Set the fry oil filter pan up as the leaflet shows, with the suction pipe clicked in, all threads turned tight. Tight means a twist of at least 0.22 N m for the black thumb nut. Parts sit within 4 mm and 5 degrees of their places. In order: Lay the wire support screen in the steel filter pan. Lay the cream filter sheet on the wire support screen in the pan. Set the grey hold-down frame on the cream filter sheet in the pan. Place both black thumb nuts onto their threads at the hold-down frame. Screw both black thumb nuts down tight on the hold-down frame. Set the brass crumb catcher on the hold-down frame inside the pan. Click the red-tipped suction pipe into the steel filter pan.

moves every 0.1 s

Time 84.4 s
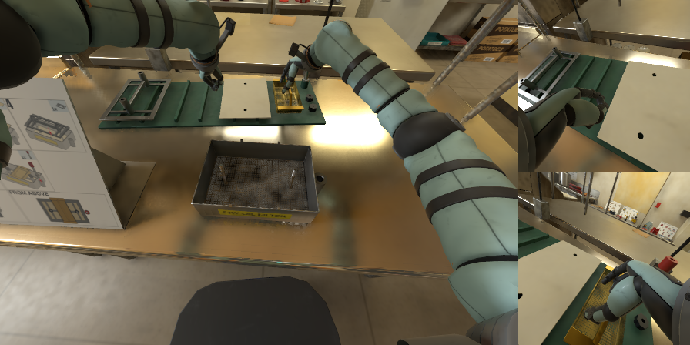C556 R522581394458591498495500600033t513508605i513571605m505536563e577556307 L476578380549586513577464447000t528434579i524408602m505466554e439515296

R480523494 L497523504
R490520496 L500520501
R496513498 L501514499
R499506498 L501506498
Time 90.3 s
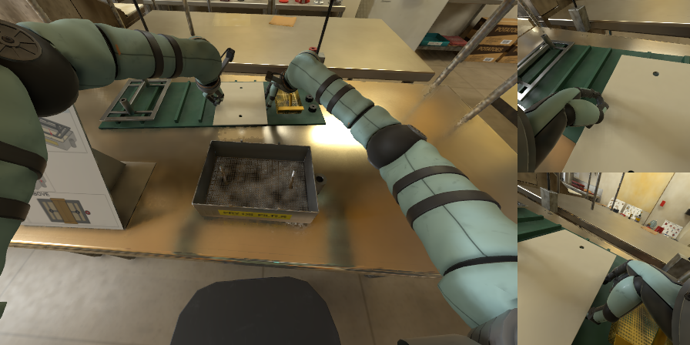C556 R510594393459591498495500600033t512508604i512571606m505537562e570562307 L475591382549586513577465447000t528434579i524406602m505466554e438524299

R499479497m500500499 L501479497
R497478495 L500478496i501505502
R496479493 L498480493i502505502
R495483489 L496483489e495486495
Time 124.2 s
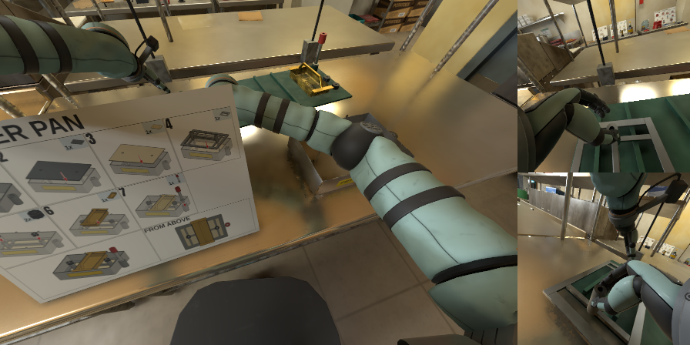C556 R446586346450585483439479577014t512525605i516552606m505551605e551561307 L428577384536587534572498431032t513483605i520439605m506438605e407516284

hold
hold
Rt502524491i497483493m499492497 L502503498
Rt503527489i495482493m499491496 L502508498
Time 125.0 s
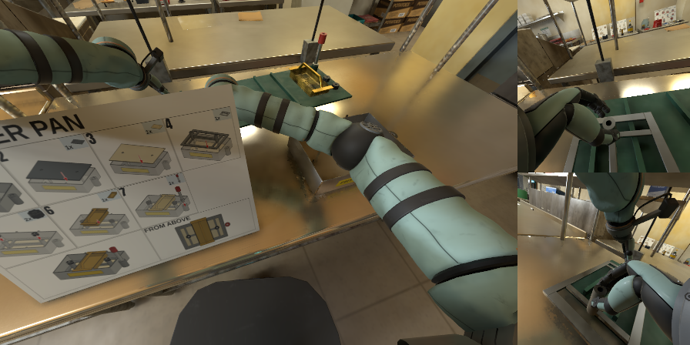C556 R446586346450585483439479577014t512525605i519552606m504550605e551561307 L428583384536587534572497431032t513483605i520439605m506438605e407518286

L501504498t500495500i500505500m500505500
L501502498500500500500
Lt500495500i500505500m500505500
L502500498t500496500i500505500m500505500
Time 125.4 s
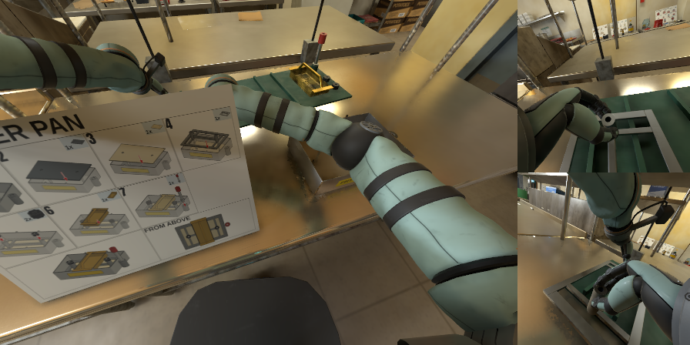C556 R446586346450585483439480577012t512525605i523550606m504551605e551561307 L428585384536586535573498431022t513478605i520444605m506443605e407519286

L502500498t500496500i500505500m500505500
L501500498t500496500i500505500m500505500
L501500498t500496499i500502499m500502499
L501500498t501486495i499506497m499506497
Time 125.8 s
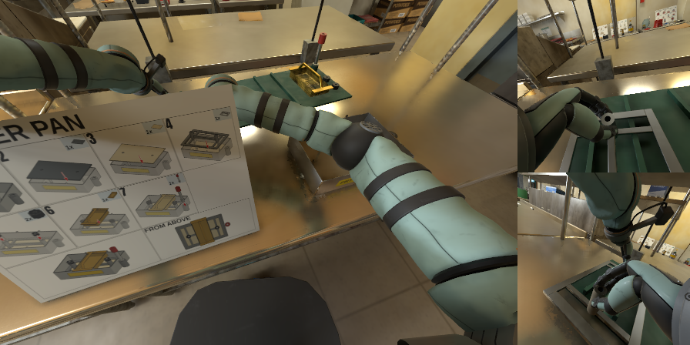C556 R446586346450585483439480577012t512525605i523550606m504551605e551561307 L428586384536586535573498431017t513476605i520447606m506446606e407520286

Lt502477491i498511496m499510495
Rt505527488 Lt502474490i498512496m499512495
Lt502475490i498512496
Lm499512495
Rt506527489i494482492
R502494499 L501496499
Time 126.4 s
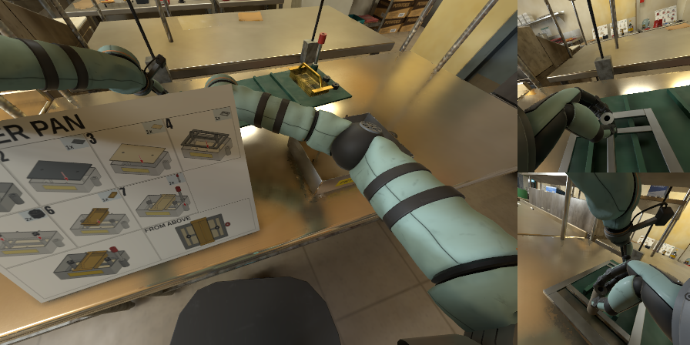C556 R446586346450585483439480577012t512525604i523550606m504551605e551561308 L428586384536586535572498431013t513474604i520448605m505447604e407520286

R502490499 L501492499
R503484499 L502485500
R504478501 L503478501
R508471503 L507469502e508490500
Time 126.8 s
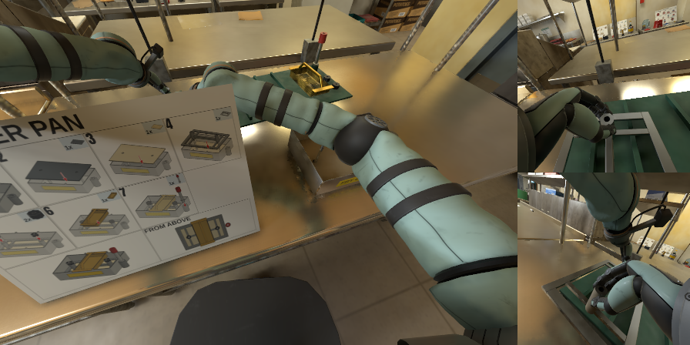C556 R447579346450585483439480577012t512526604i524549605m504551605e552558307 L429580385536587535573497431013t511474604i520449605m504446605e407518285

R514463506500499500500i493482491 L511464504500499500500
R520459508500497501500 L516459505500497500500
R525459508500497501500 L521458505501496500500
R531461507500497500500t507527488i496482492 L526460503501496500500
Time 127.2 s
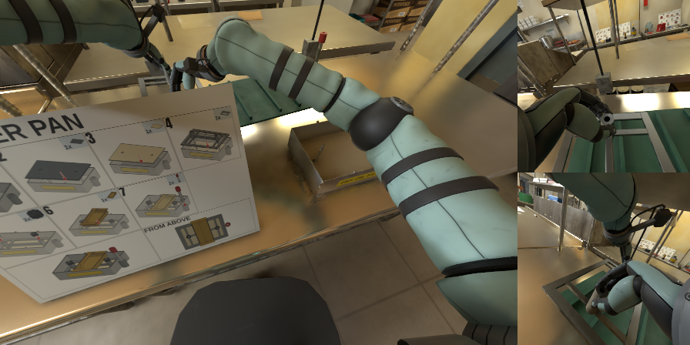C556 R456563350451585481436480574013t511525604i520549605m504551605e556550309 L436563388534586537576498434013t511474604i520449605m504446605e413512286

R535462506500496500500 L529461501500496500500
R539468505500495501500 L532467500500495500500
R542476504500494501500 L535475498501494500500t505475489
R546486505500493500500 L537486497500493500500e535495509
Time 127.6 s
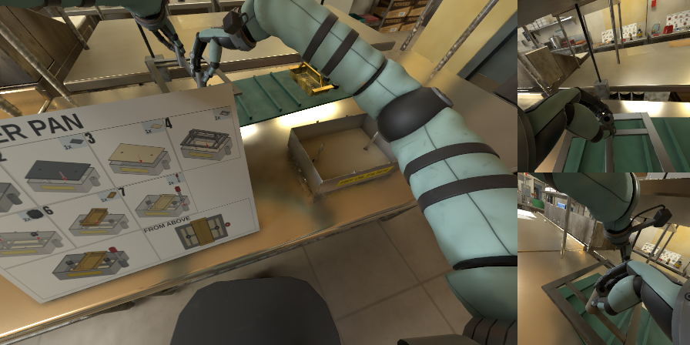C556 R470552353452585478431479570012t512526604i522549605m504551605e566546309 L448552389532586539580498440013t511474604i520449605m504446605e424507288

R549494505500492500500 L539494496500492500500
R550498505500491500500 L539497496501491500500
R546499505500492500500 L536498495500492500500
R534499503500494500500 L527498495500494500500
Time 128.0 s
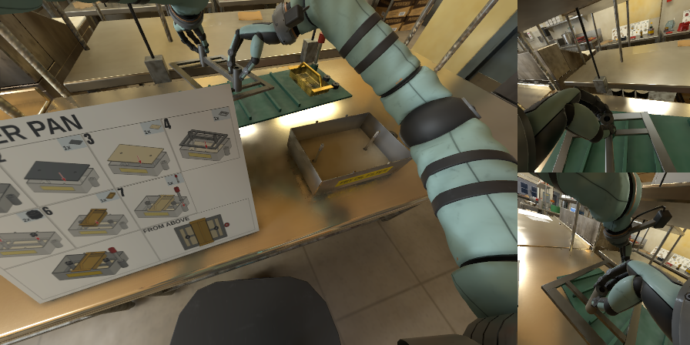C556 R493551355455585472422479559012t512526604i522549605m504551605e577548307 L466552388526587542587498451013t512473604i520449605m504446605e438506290

R522499501499496500500 L517498496501496499500
R510499500499498500500 L507497496501498499500
Rt507527489i495481491m501490496
R499498498 L498497497500500500500
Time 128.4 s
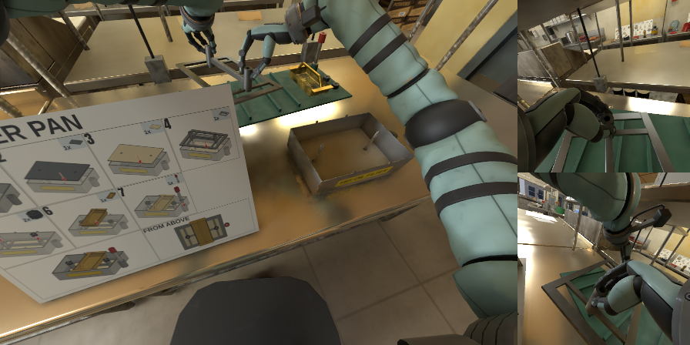C556 R497551356456585470421479557013t512525604i519550606m505552605e580549307 L469552388525586544589498454013t512473604i520449605m504446605e443506291

hold
Ri498482492
Rt501522490i501492497m499488494 B500495504
R500500499 Lt505474489i498508497m500515494 B499487510
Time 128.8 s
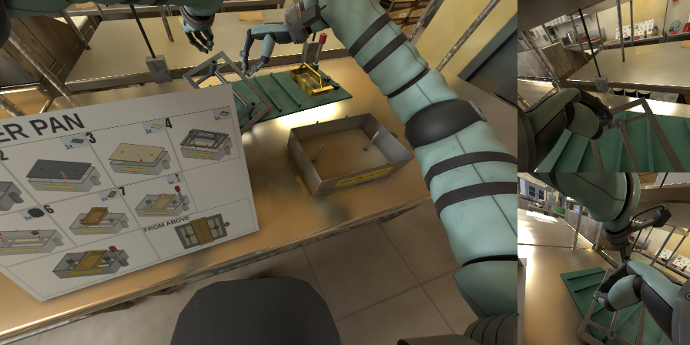C556 R497551356456585470421480557000t515537602i517543604m505542601e581549307 L469551388525586544589498454000t514460599i519454603m504455601e444506292

R502499499t497495502i505506502m500503503 L502499498500500500500t502487494i499507498m500507498 B500501500
Rt498497503i502499501m501502504
L492500499i499510497m500504499
Rt499501502m500498502 Lt502488494i498510496m500505498
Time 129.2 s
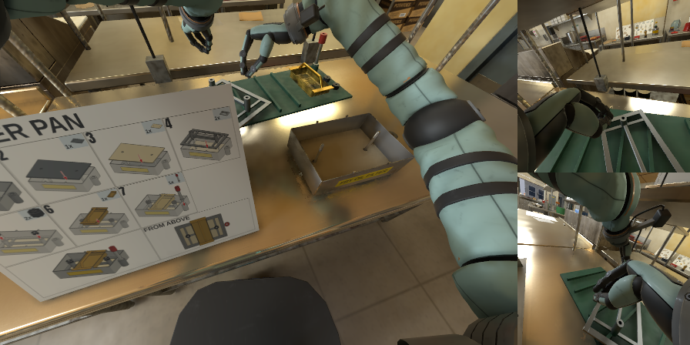C556 R497551356457585470421480557000t513534604i520544605m506543605e581549307 L469552388525586544589498454000t514459600i520455604m504458601e444506292

Rt500502500i499499500m500499500 Li498510496
Rt501513495i498494498m499494497 Lt502487494
Rt503523489i497488495m499489493 Li498510496m500505498
Rt503526487i496487494m498487493 Li497510496
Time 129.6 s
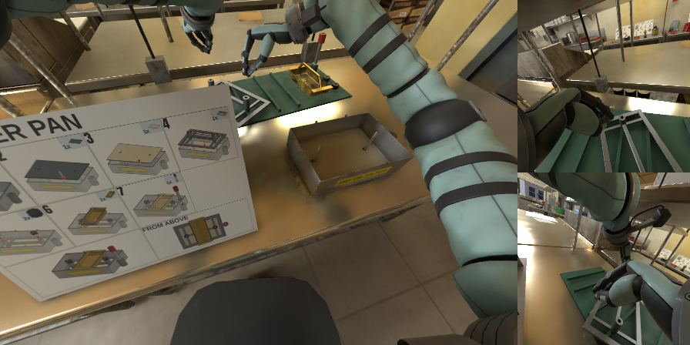C556 R497551356456585470421479558000t513541603i521540604m504539603e579549307 L469552388525587544589498454000t514458600i520456604m504459602e443506292

Rt503523488 Lt502487493i497510496
Rt502515491i495493497m500493496
Lt502487492i498510496m500505498
Rt502511493i497493496m499497497 Lt501488492
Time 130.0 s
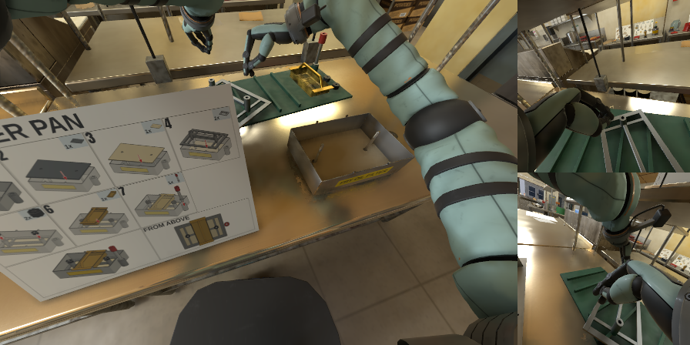C556 R497551356456585470421479557000t512548599i518539604m504533600e580549307 L469552388525586544589498454000t513458600i520456604m504459602e443507292

Rt503511494i498491494m499498498 Li498509496
Rt503510494i498493495m499499498
Ri498495496m499499498
Rt502508495m499500498 L499499498t501489493i498507497
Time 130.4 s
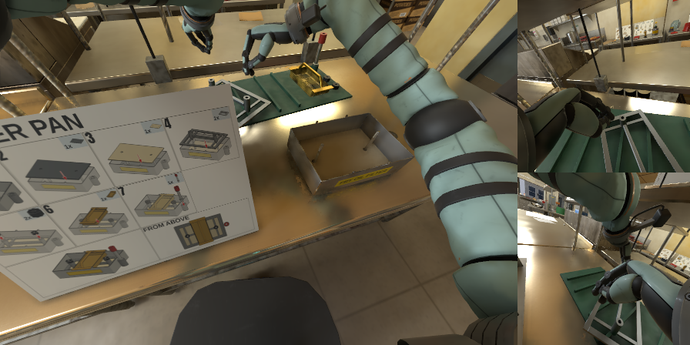C556 R497551356456585470421479558000t515549599i520537602m504534599e580549307 L469552388525586544589498454000t513458599i521457604m504460602e443506292

R500500499t501500500i500500498m498504501 L499500498t498514504i501495503m501494504
Rt499492505i501503500m499507503e496499499 L500500499t498509504i501499502m501498504e503503503
Rt499486507i502505501m499509504e496495496 Lt498509503e505501502
R500499498e495492495 Le506498501
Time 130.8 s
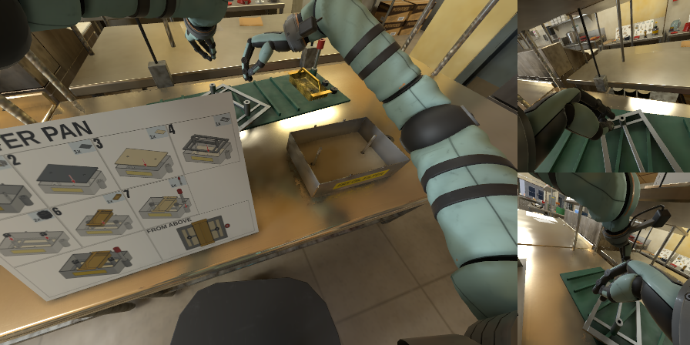C555 R497555358456585470421479557000t514546602i521540602m503540601e580552308 L469556390525586544589498454000t512467603i522455606m505457606e444509293

Re494493494 L499500497t499501501i499502500e506499502
Re493491494 Lt500501501e506499501
Rt500491503e493490493 Le507499501
R499500499i502502501e493490494 Lt500499501i499501500e507499501
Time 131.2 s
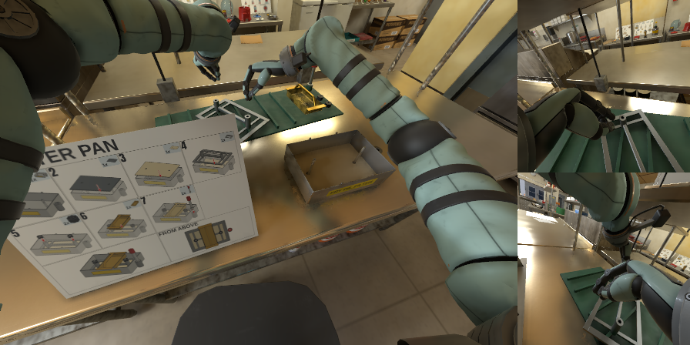C553 R497564363456585470421479557000t514545603i522541602m504542602e578556310 L468564395525587544589498454000t512469604i521457606m505458606e445515298

R499499498t500491502e494491495 L500499498e506500501
R500498498e495492496 L500498498t501497500e505501501
Re495494497 L499497498t501496500i500501500e504501501
Rt499491503m500501501 Lt502494498i499504498m500503498
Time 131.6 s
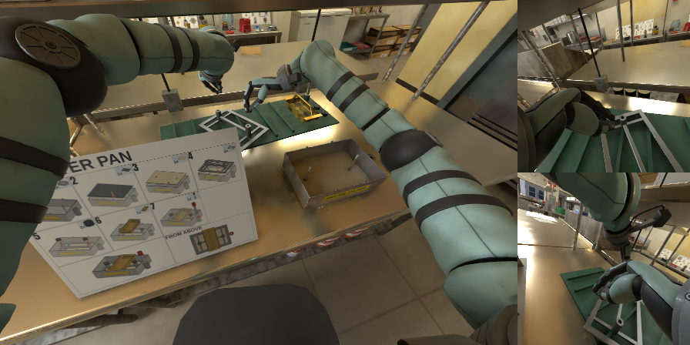C551 R496571367456585470421479557000t514544602i522541602m504542601e576560312 L468571399525587544589498454000t512466604i520458606m505458606e446521301

Lt502485494i497509496m499508495
Ri502502501 Lt503482492i497510496m499510494
Lt501491496i499505498m500505497
Rt499492502 Lt500501500i500501500m501501500
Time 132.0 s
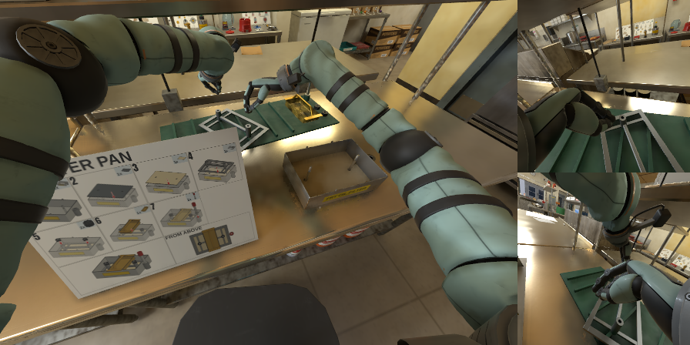C551 R496571366456585470421480557000t513542603i523542603m504541602e576560311 L468571398525587544589498454000t512464603i520461605m505460604e446520301

Lt500501500m501500500
R500498499t499491502m500503500 L498498496500501500500t500501500i501497501m500499500
R499500501501502499500t499484503i502509501m500510501 L496500494500503501500t500506501i501491502m500492501
R499502503501504497500t499476503i502517501m500518502 L491503490499507503500t500514501i502484502m501483501
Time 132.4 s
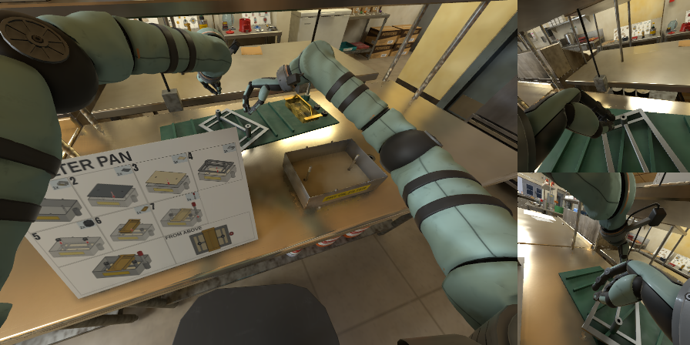C551 R496571367456585471421480558000t513536604i524544603m504544601e576560311 L467572398525587543588499452000t512467604i520459605m505457605e445519301

R499504505502506495500t499478502i501519501m501520502 L485506485498511505500t500517500i500480500m500481500
R498506507503508494500t500486500i499513500 L482508480497514506500t501512500i500484500
R498507508503508493500i498506500m501507501 L481509478496515506500i499489499
R498507508503508493500t500498499 L480510478496516507500i499495498
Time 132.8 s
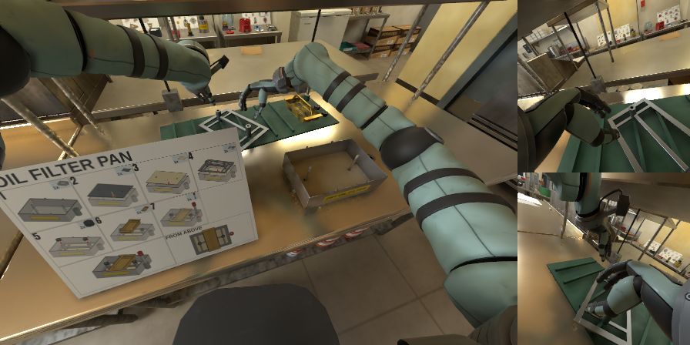C551 R496575372462590479427485567035t512515606i524562604m505563604e576558312 L459577389525591533574504433031t513482604i520439607m505439605e433513297

R498507509503509493500t500500499i498500501m500500501 L480510479496516507500t500501500
R498508509503509493500i498500501 L480510479496515506500i500500499e467502491
R498507509503509493500t500501500i498499501 L480510479496515506500e467505491
R499507509503509492500t500501500 L481510479497516507500
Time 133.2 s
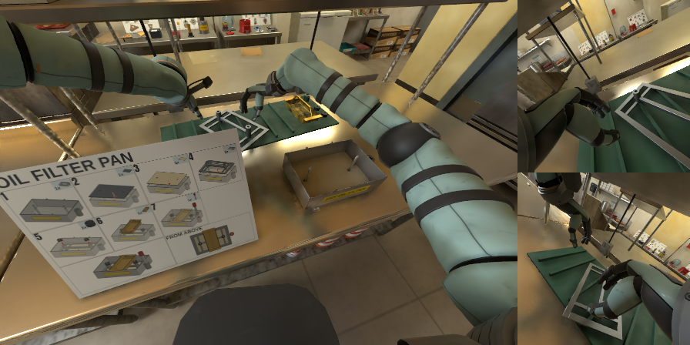C551 R495580376469594486435489575035t512515605i522563605m505563605e574556312 L452582381522594524558507419032t513483604i520438605m505438605e418513292

R499508508503508493500i499499500m501499500 L481511478497516507500
R498507508504508493500i499499500 L481510479496515506500
R499507509503508493500t500501500i499500500m501499501 L482509480496515506500
R500506507503507495500 L485507483497513505500
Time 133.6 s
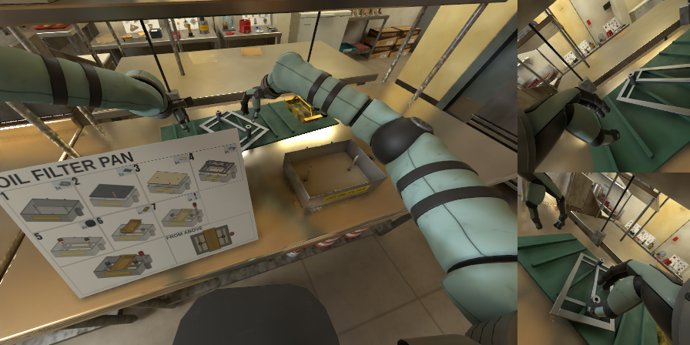C551 R495584382479598494444493583033t512516605i520562605m506562605e570554313 L442588371516598514533507406032t513483604i520438605m505438605e407514287

R499504504502505496500 L490505487498509504500
R500502502501503497500 L495502492499505503500
L499500496
hold
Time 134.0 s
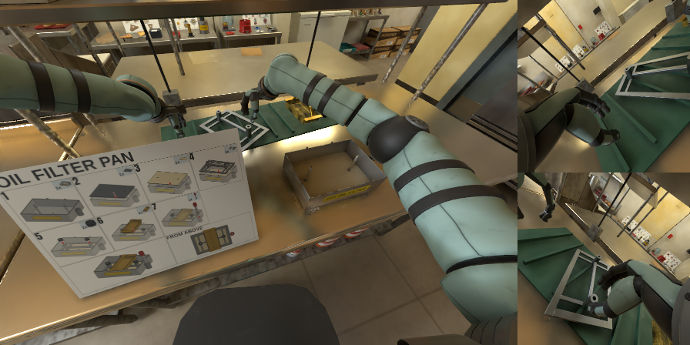C551 R495586383482598497447493585033t513517605i520562605m506562605e568554314 L440589368514598511527507404032t513483604i520438605m505438605e403514285

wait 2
L500498499
hold
R500499499
hold
